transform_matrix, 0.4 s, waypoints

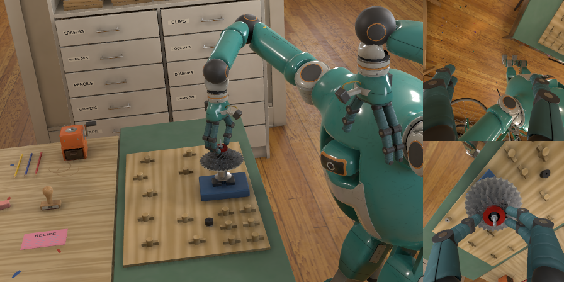R 339 -330 172, 2 1 -100, 88 48 2, 43, tips 0 -30 145, 12 30 147, -12 29 147. L 302 320 470, 0 0 -100, 0 -100 0, 126, tips 0 75 145, 12 -74 147, -12 -74 147. Base. Camera 1024 1226 1092, -34 -81 -47, -90 42 -7
right matrix: -0.480 0.877 0.016 0.339 0.877 0.480 0.013 -0.330 0.004 0.020 -1.000 0.172; gripper: 0.043; thumb: 0.000 -0.030 0.145; index: 0.012 0.030 0.147; middle: -0.012 0.029 0.147
left matrix: 1.000 0.000 0.001 0.302 0.000 -1.000 0.001 0.320 0.001 -0.001 -1.000 0.470; gripper: 0.126; thumb: 0.000 0.075 0.145; index: 0.012 -0.074 0.147; middle: -0.012 -0.074 0.147
base: 0.000 0.000 0.000

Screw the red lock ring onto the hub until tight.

right matrix: -0.995 0.104 0.005 0.340 0.105 0.994 0.024 -0.330 -0.002 0.024 -1.000 0.172; gripper: 0.042; middle: -0.012 0.029 0.146
left matrix: 1.000 0.000 0.000 0.302 0.000 -1.000 0.000 0.320 0.000 0.000 -1.000 0.470
